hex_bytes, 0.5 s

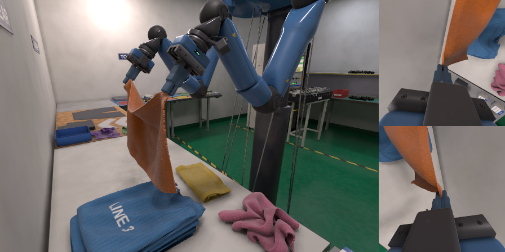R -243 52 772, -52 79 -34, -66 -62 -43, 3. L -50 52 475, -51 79 -34, 66 61 43, 3. Base. Camera 1278, 0 29 96, 100 1 0

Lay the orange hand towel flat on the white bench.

800800800800800800FFF800800800800800800FFF7C51147FB
